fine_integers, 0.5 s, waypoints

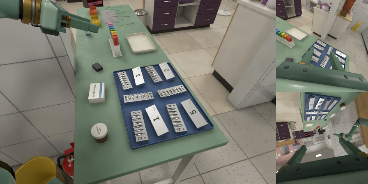R 453 -183 318, 30 89 -34, -95 33 1, 110. L 483 370 299, 78 -41 -46, -43 -90 6, 52. Camera 180 40 473, 60 34 -72, 49 -87 0
45262,-18326,31751,-11597,16392,8276,11000,48269,36973,29926,24177,-5057,14371,5238

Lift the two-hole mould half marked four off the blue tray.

45250,-18341,31760,-11599,16379,8282,11000,54569,25423,23133,26551,-942,13998,5238
